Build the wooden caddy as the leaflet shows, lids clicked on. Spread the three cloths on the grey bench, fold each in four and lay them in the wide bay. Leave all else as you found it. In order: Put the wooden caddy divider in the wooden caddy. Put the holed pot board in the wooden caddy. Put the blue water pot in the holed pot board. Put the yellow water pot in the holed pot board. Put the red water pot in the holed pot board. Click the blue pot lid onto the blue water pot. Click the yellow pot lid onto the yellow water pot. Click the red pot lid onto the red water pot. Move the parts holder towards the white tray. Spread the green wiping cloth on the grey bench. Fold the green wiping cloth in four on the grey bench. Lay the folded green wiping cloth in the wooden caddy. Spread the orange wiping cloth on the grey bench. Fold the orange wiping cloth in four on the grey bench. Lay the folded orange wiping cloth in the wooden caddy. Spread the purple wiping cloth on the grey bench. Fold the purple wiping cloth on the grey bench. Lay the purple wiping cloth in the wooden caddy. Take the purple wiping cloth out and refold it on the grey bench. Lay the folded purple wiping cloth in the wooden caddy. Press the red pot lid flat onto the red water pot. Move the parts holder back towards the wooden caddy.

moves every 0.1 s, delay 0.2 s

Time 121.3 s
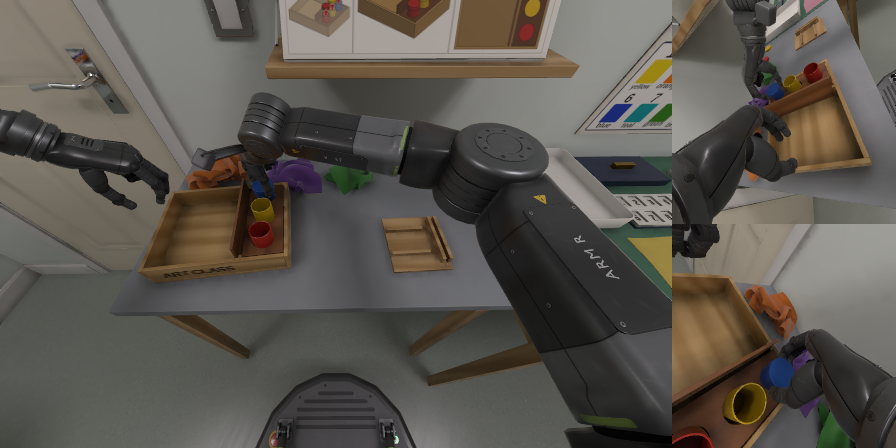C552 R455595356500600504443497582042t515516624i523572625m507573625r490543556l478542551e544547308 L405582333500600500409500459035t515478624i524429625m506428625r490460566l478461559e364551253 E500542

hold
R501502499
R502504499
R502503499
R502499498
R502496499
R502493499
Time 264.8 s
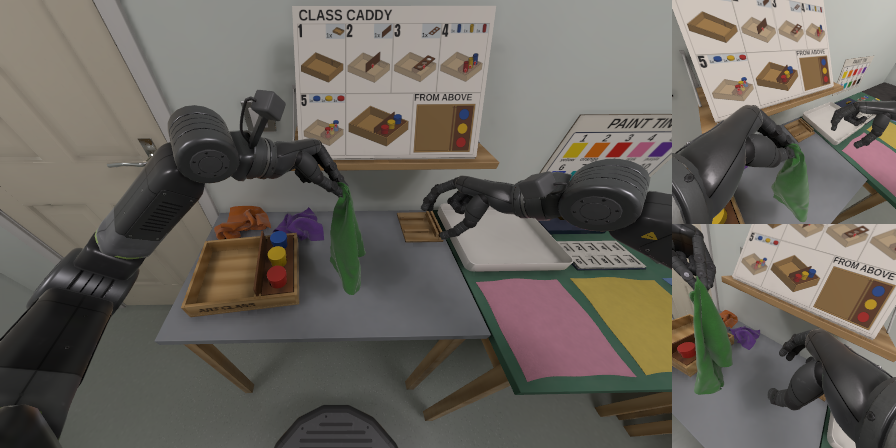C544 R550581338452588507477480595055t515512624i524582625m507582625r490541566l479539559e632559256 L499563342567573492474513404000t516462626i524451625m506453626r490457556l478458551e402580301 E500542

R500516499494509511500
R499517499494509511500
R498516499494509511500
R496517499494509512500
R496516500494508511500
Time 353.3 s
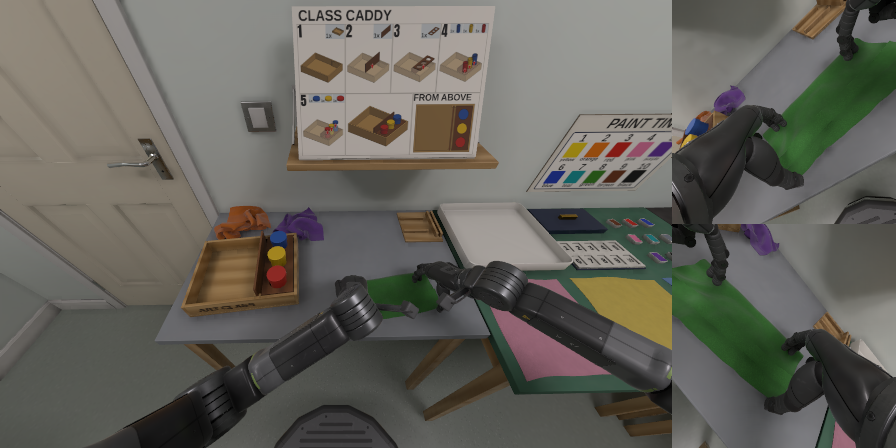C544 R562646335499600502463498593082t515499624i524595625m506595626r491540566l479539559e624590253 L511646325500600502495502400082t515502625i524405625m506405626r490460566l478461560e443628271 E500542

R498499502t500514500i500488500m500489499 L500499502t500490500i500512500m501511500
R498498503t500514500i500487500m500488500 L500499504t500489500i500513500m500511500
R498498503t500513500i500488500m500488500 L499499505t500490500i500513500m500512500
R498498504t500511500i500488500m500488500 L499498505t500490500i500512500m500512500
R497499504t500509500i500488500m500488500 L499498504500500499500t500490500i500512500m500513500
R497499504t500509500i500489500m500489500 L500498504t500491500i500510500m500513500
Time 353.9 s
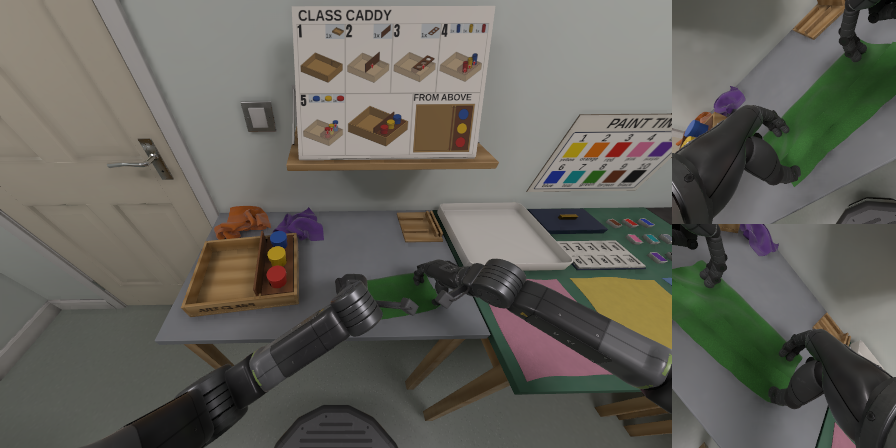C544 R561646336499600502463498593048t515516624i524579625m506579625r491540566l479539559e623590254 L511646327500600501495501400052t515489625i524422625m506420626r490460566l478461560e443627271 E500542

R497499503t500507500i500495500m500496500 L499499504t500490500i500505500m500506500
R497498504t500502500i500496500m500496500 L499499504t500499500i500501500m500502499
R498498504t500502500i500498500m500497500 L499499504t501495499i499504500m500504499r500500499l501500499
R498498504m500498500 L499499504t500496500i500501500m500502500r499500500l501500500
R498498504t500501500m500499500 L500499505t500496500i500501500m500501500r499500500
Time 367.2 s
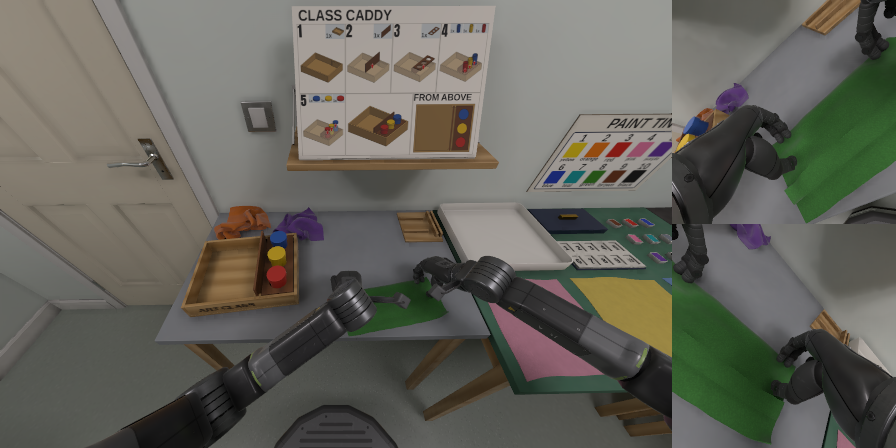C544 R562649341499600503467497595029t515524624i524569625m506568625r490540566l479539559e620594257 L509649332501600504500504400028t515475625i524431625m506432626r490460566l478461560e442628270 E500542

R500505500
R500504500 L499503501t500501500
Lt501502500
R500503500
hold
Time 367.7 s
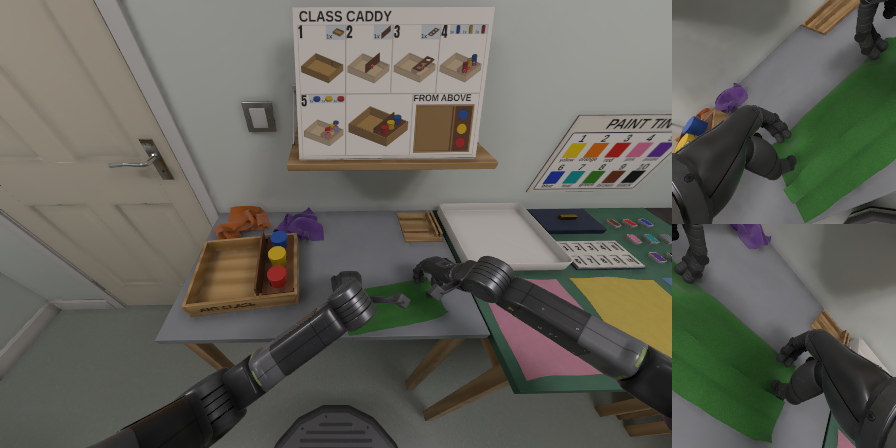C544 R562649342499600503467497594029t515525624i524569625m506568625r490540566l479539559e620594258 L509649332501600504500504400028t515474624i524431625m506432626r490460566l478461560e443628270 E500542

L499502500
R499502500
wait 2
Rt500504500i500495500m500495500 Lt501497500i500504500m500506499
hold
Rt500504500i500495500m500495500 Lt500497500i500504500m500505500
Rt500504500i500495500m500495500 Lt500497500i500504500m500504500
R500503501t500504500i500495500m500495500 Li500504500m500504500
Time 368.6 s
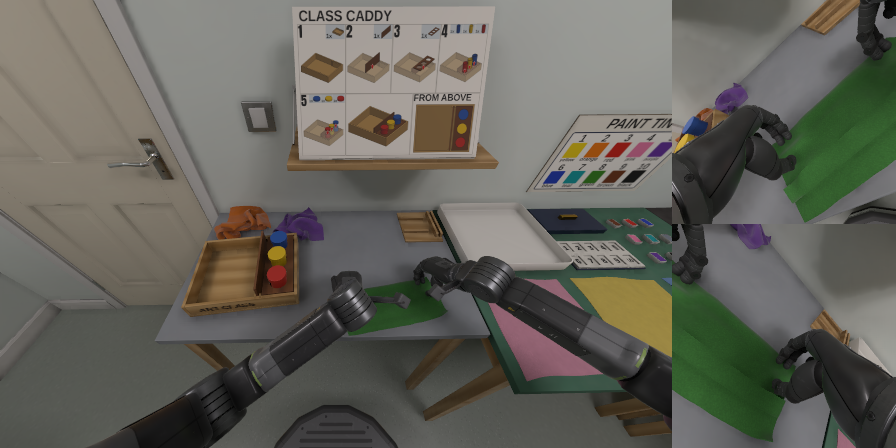C544 R562649341499600503467497594022t515527624i524564625m506564625r490540566l479539559e620594257 L509649332501600504500504400022t515473624i524435625m506437625r490460566l478461560e442628270 E500542

Rt500504500i500495500m500495500 Lt500497500i500504500m500505500
Rt500504500i500495500m500495500 Lt500497500i500505500m500505500
R499502500t500504500i500495500m500495500 L498503501t500496500i500505500m500505500
Rt500505500i500494500m500494500 Li500505500m500505500
Rt501505500i500494500m500494500 Lt500496500i500505500m500505500
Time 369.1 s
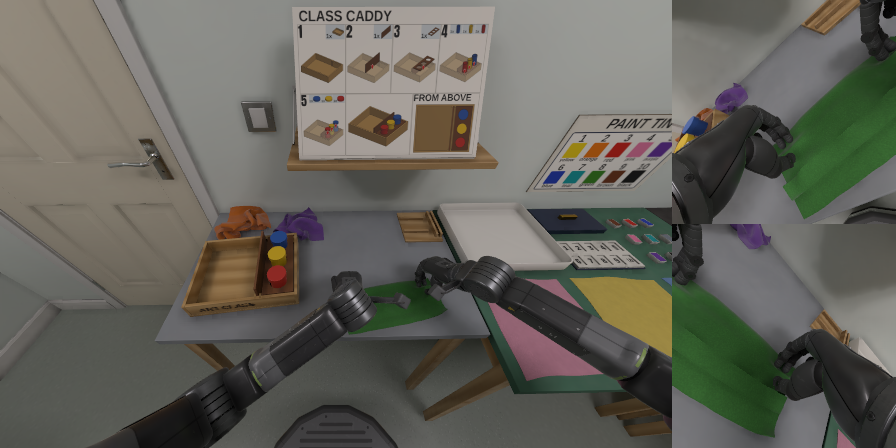C544 R562649342499600503467497594011t515531624i524558626m506557626r490540566l479539559e620594257 L509649332501600504500504400013t515470624i524440625m506443625r490460566l478461560e442628270 E500542

R500503500t501506500i500493499m500494500 Li500505500m500505500
Rt500507499i499493498m500494499 L498502500t500496501i500505500m500505500
R500503500t500503499i499497499m500498499 Lt500496501i500506500m500505500
Rt501508498i499497499m499496498 L499503500t500494500i500506499
Rt501512496i498495498m499494497r500500497l500500497 Lt500496499i499503499
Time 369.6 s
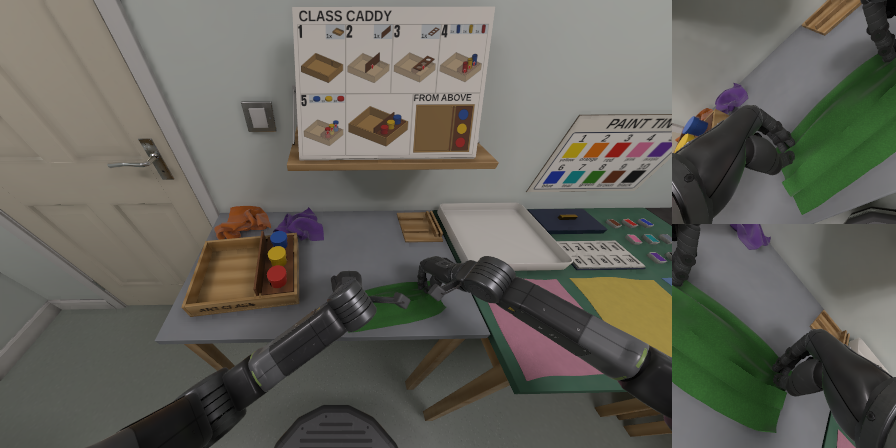C544 R562649342499600503467497594000t515536625i524549625m507550626r490540566l479539559e620594257 L509649332501600504500504400002t515466625i524448626m507450626r490460566l478461560e442628270 E500542

Rt502513496 Lt500490497i498505498m499506497r500500499l500500499
Ri498495498r500500497 L498503500t501486496i497507498m499508496r500500497l501500497
Rr500500497l501501498 Lt501485496
Rl501501498 Lr500500497l501499497
Rr500500497l501501498 Lr500500497
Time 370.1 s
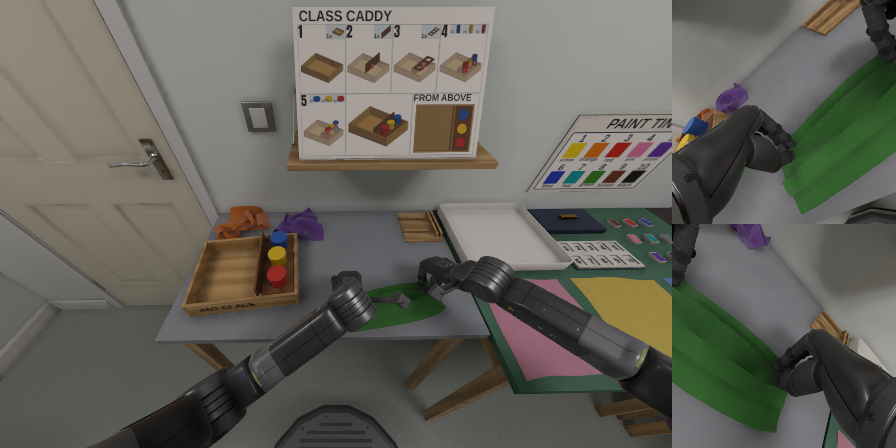C544 R562649342499600503467497594000t514536625i523548625m506549626r490540562l479539556e620594257 L509649332501600504500504400000t515465625i524451625m508451627r490460564l479461558e442628270 E500542

Rr500501497l500500498 Lr500500497l500500498
Rl500500498 L499502500r500500497l500500498
R500503500r500501498l500500498 Lr500500497l500500498
Rr500501498l500501498 Ll500499498
Lr500499498l500499498
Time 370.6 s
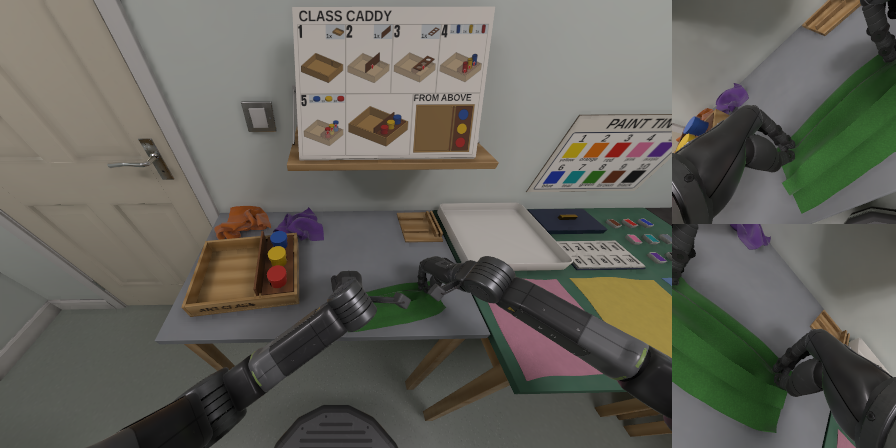C544 R562649342499600503467497594000t514536625i523548625m506549626r490541558l479540553e620594257 L509649332501600504500504400000t515465625i524451625m508451627r490460560l479460554e442628270 E500542

Rr499501499 Ll500499498
Rr499501499l500501499 L498503501r499499498
Rr500502499 Lr499499499l500499499
hold
Rr500501500 L499503500r500498499
hold
L499502500
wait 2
R500501499 L499500500
R500498498 L499497499
R500493498 L499492498
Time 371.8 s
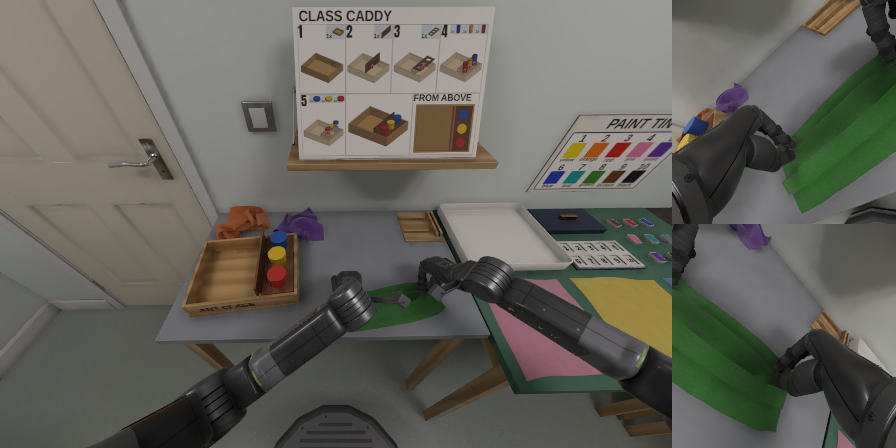C544 R562649342499600503467497594000t514536625i523548625m506549626r490543556l478542551e620594257 L509649332501600504500504400000t515465625i524452625m508451627r490457556l478458551e443628270 E500542

R500489497 L499489497
R500486496 L500487496
R499487496 L500487496i499505498
R499487497 L500487496500500501500
R500488497 L499488496
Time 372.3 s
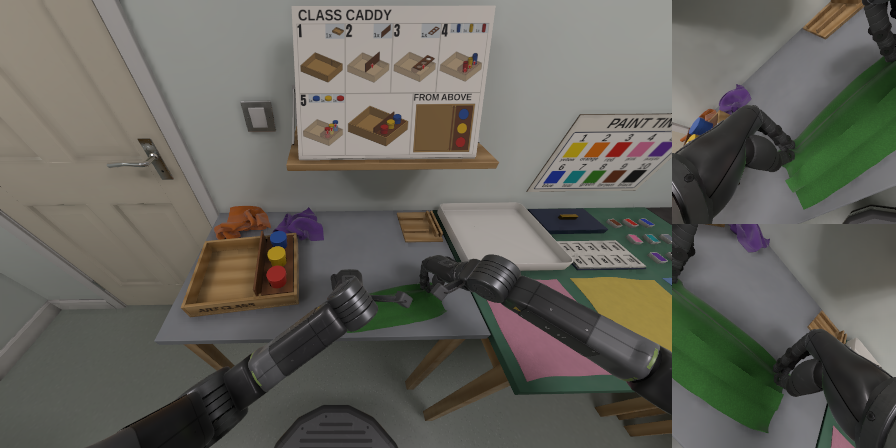C544 R562645340499600503468497595000t515537625i523548625m506549626r490543556l478542551e622592256 L509645330501600504500504400000t515465625i523452625m508451627r490457556l478458551e443628270 E500542

R500490497 L499490497
R499493498 L500493498
R499495499 L500496499
hold
L499499500
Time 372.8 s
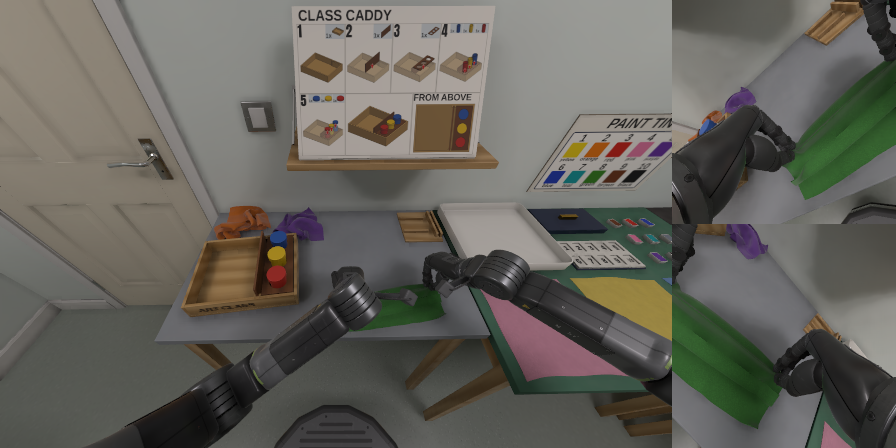C544 R562640338499600503468497595000t515537625i523548625m506549626r490543556l478542551e623589256 L509640329500600504500504400000t514465626i524454624m508451627r490457556l478458551e445627271 E500542

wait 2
R500496498 L499496499500501500500
R500491497 L499492497
R500486496 L500487496
R500484495 L500484495
R500483494 L500482494
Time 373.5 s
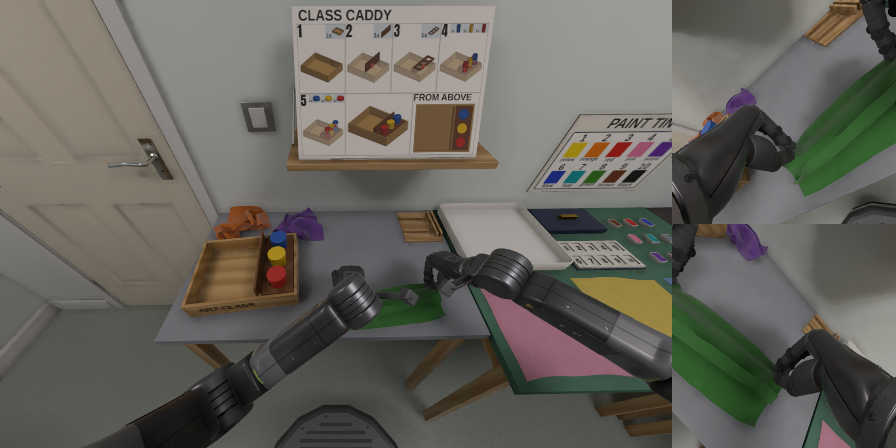C544 R562638338499600503467497595000t515537625i523548625m506549626r490543556l478542551e624588255 L509638328499600504499504400000t514465626i524454624m508451627r490457556l478458551e445627272 E500542

R500482494499501500500 L500483494e504496507
R500482494 L500483494e501493513
R500483495500500500500 L500484495e498491516
R500486496 L500487496499500499500e499493512
R499490497 L500490497
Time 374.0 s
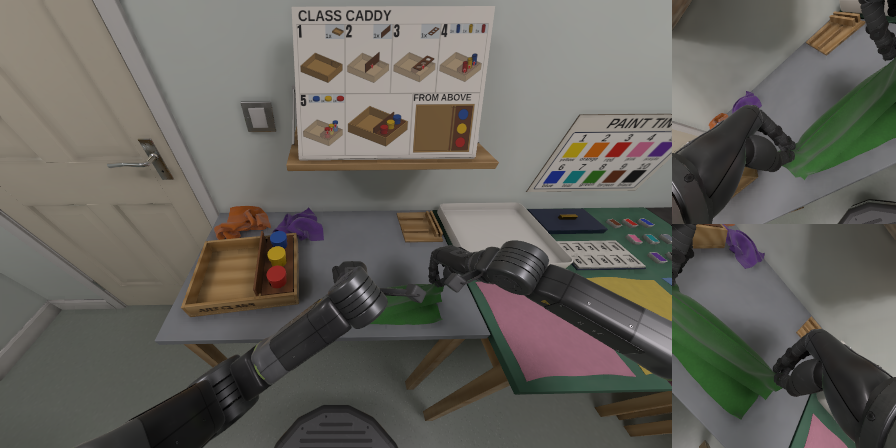C544 R563630335499600502468497595000t515537625i523548625m506549626r490543556l478542551e626584255 L510630325500600504499504400000t514465626i524454624m508451627r490457556l478458551e447625275 E500542

R499495498
L499497499
hold
R499499500
hold
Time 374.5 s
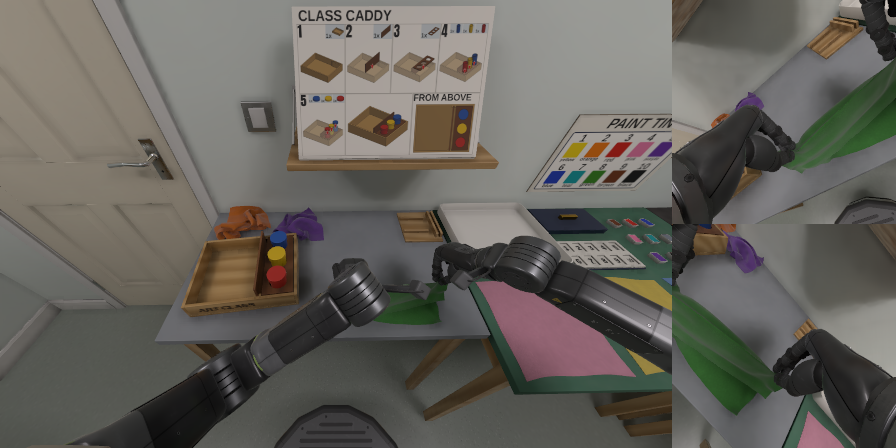C544 R563626334499600503468497595000t515537625i523548625m506549626r490543556l478542551e627581254 L510626324500600503499503400000t514465626i524454624m508451627r490457556l478458551e447623279 E500542

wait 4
R499500497500501500500 L499501499501501500500
R499501494 L498502498501502500500
R499502492501501500500 L498503498501502500500
R498503491501501500500 L498503497501502500500
R498504490501502500500 L498504497501502500500
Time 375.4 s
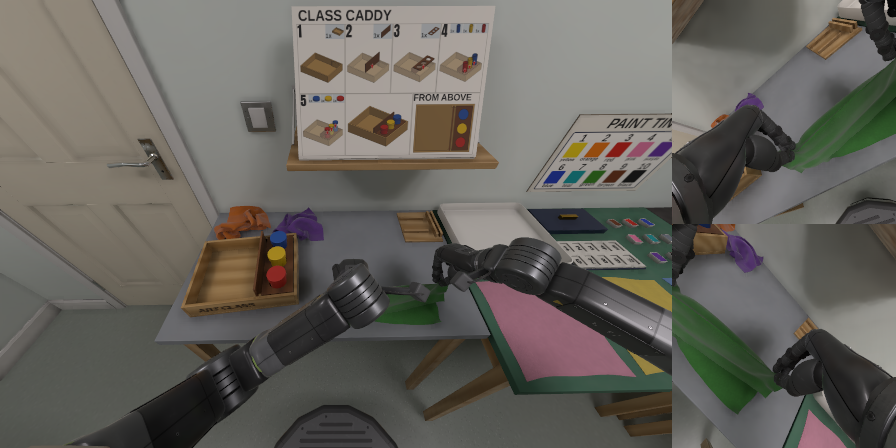C544 R563626333499600503469497595000t515537625i523548625m506549626r490543556l478542551e627581253 L510626324500600504498504400000t514465626i524454624m508451627r490457556l478458551e446623278 E500542

R498504489501502500500 L498504497501502500500
R498504489501502500500 L498505497501502500500
R499504488501502500500 L497505496501503500500
R499505487501502501500 L497505496501503500500
R498505488501502501500 L497505497501503500500
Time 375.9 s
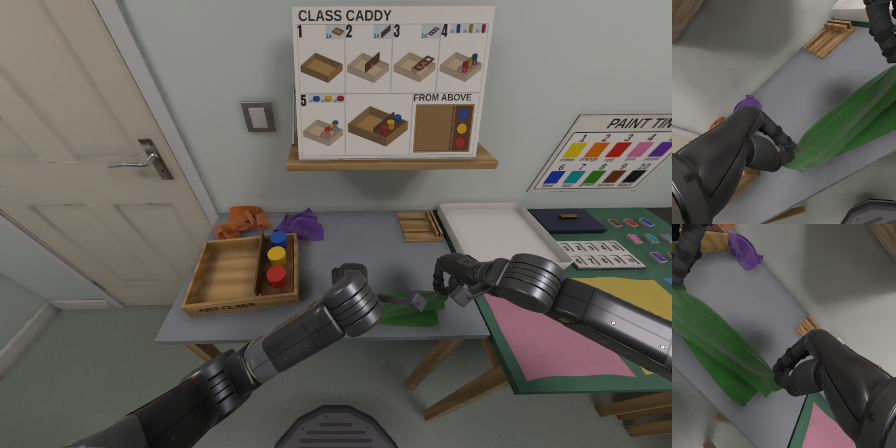C544 R562629328499600505472495596000t515537625i523548625m506549626r490543556l478542551e629579250 L509628322500600506494506400000t514465626i524454624m508451627r490457556l478458551e444624277 E500542

R497507493501502500500 L497507500501502500500
R498509500501502500500 L497509504501502500500
R497510505501501500500 L497511508501502500500
R497511507501501500500 L497512510501502499500
R497511508501501500500 L497511510502502499500
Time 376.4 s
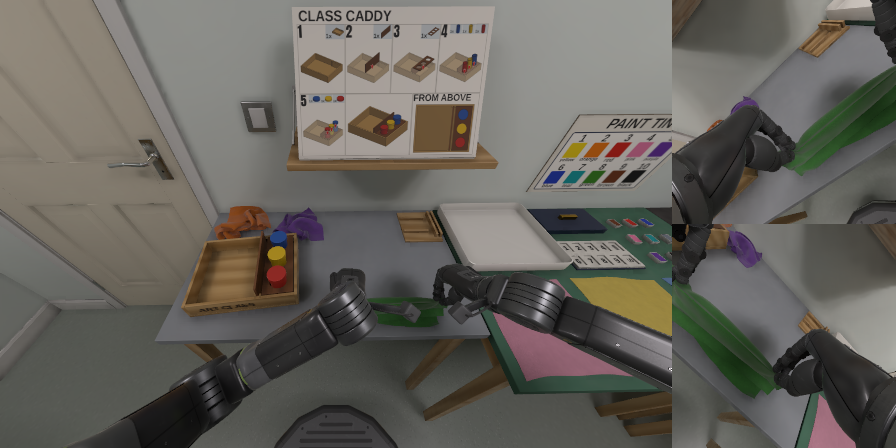C544 R562632324498600507475493597000t515537625i523548625m506549626r490543556l478542551e630579247 L508632322500600508490508401000t514465626i524454624m508451627r490457556l478458551e440626275 E500542

R497511508502502500500 L497511509
R497511508 L497511509501502500500
R497511508501501500500 L496511509501502500500
R497509509501501500500 L496509510
R497508509 L497508511501501499500
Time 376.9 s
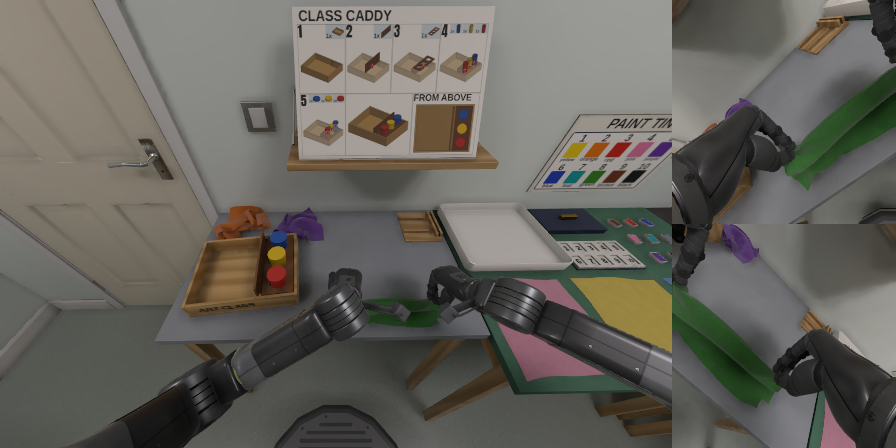C544 R561638328498600509478490597000t515537625i523548625m506549626r490543556l478542551e627585248 L508638327501600510486510401000t514465626i524454624m508451627r490457556l478458551e436626274 E500542

R497508509500501500500 L497508511
R497508509500502500500 L497508510500501500500
R497507509 L497507509500502500500
R498506509 L497506509e495497505
R498505508500501500500 L497506508
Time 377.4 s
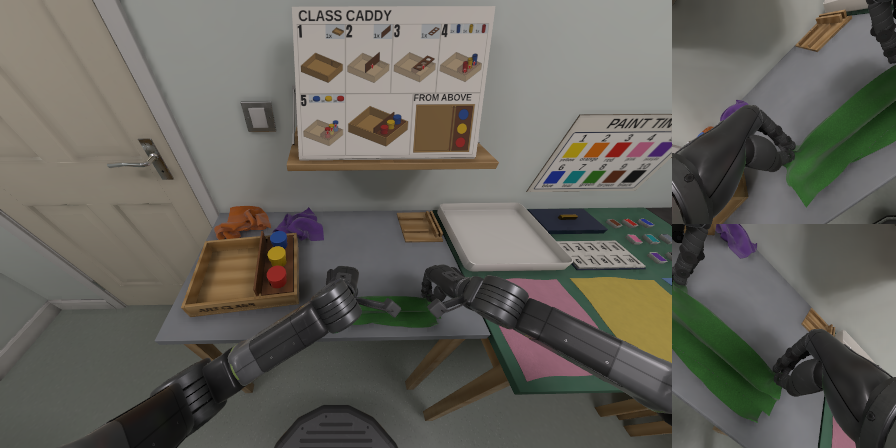C544 R560643332498599510480490597000t515537625i523548625m506549626r490543556l478542551e624591250 L506643332502599511485511402000t514465626i524454624m508451627r490457556l478458551e433626274 E500542

R498505507 L498506508500501500500
R498505506 L498505507
R498504505 L497503505
R498502503500501500500 L498502503
R499500501
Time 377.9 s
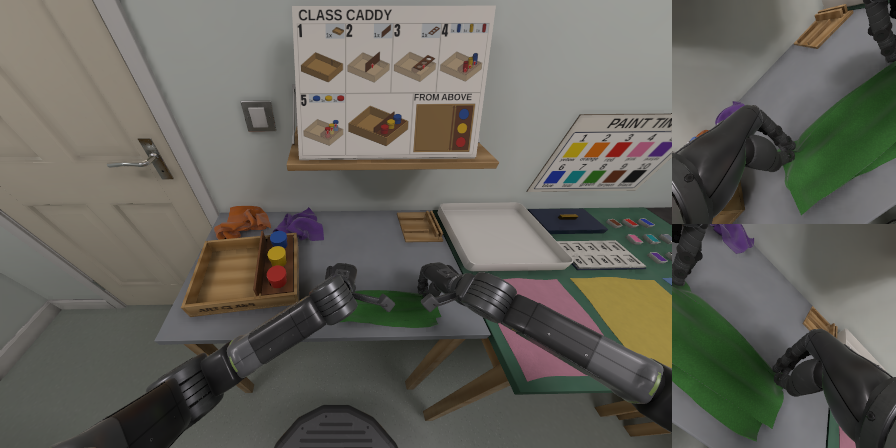C544 R559647336498599510481490598000t515537625i523548625m506549626r490543556l478542551e621595253 L506647337502599511482511402000t514465626i524454624m508451627r490457556l478458551e431625275 E500542

hold
hold
hold
R499499503501499500500 L499499500
R498499506
R498499509500498500500 L499499501500499500500
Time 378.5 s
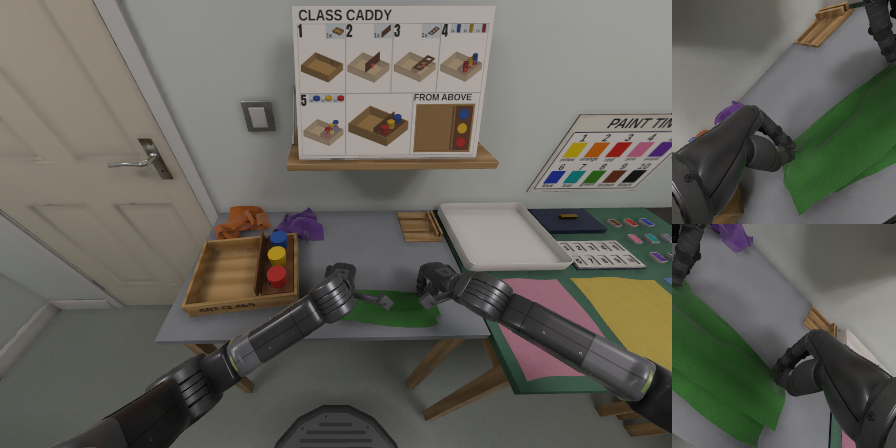C544 R559647337498599510482490598000t515537625i523548625m506549626r490543556l478542551e621595253 L505647337502599511482511402000t514465626i524454624m508451627r490457556l478458551e431625275 E500542

R498499510
R498498511500498500500 L499499502500498500500
R497498511500498500500
R498499512501498500500 L499499502500498500500
R498499513501498500500
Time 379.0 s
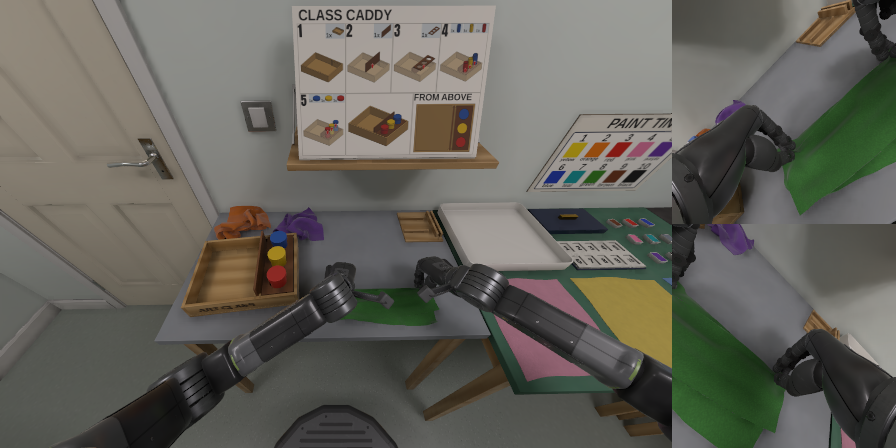C544 R558647341498599510479490597000t515537625i523548625m506549626r490543556l478542551e619596256 L505647338501599511484511402000t514465626i524454624m508451627r490457556l478458551e432625275 E500542

R497499513500497500500 L499498502500498500500
R497498514500497499500 L498498502
R496499514 L498499503500498499500
R496499515500498500500 L499500504500498499500
R496499515 L499500504500498500500
